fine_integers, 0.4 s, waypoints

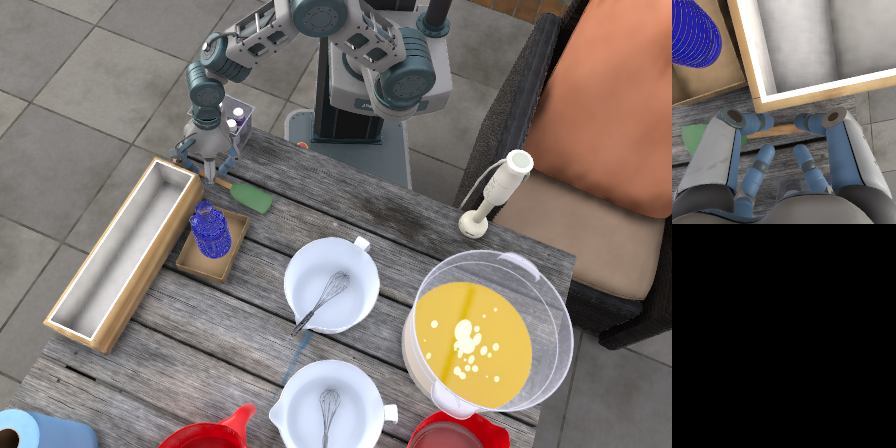R 328 -396 781, 17 -9 -98, -97 -16 -15, 44, tips 0 -31 158, 31 0 158, 0 32 158, -32 0 158. Camera 988 -197 1909, -42 8 -91, 2 100 8
32783,-39564,78084,-23456,20056,-2905,4420,0,-3129,15766,3144,0,15779,0,3191,15774,-3178,0,15764

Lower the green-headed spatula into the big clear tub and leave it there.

32755,-39625,76434,-23549,20111,-2545,4421,0,-3148,15771,3229,0,15768,0,3193,15781,-3097,0,15722
